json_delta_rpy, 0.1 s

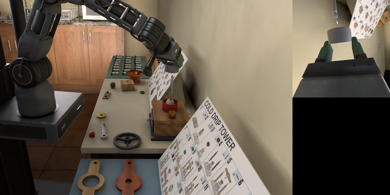R 583 85 291, 40 65 -65, -85 52 0, 55. Base. Camera 574 -840 547, -9 91 -41, 99 11 3

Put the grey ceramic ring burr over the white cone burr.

{"arm": {"position": {"x": -0.3, "y": -1.2, "z": -16.5}, "grip": 0.48}}
